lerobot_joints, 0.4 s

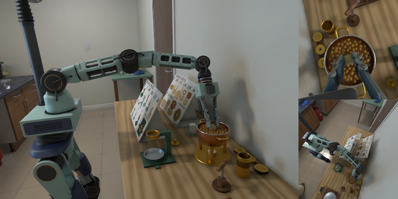R joints -5 77 -53 33 25 74 76, 719 -226 172, -1 -45 -89, -100 3 0, 22. Torso joints 436. Base. Camera 297 -967 565, 17 93 -31, 98 -20 -6
{"j1.pos": -4.7, "j2.pos": 77.4, "j3.pos": -52.6, "j4.pos": 33.0, "j5.pos": 25.2, "j6.pos": 74.0, "j7.pos": 76.1, "grip.pos": 16, "t1.pos": 435.7, "forward.pos": 0.0, "left.pos": 0.0, "turn_left.pos": 0.0}

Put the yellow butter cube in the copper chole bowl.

{"j1.pos": -4.9, "j2.pos": 77.4, "j3.pos": -52.6, "j4.pos": 33.4, "j5.pos": 25.2, "j6.pos": 73.7, "j7.pos": 76.1, "grip.pos": 14, "t1.pos": 435.7, "forward.pos": 0.0, "left.pos": 0.1, "turn_left.pos": 0.0}
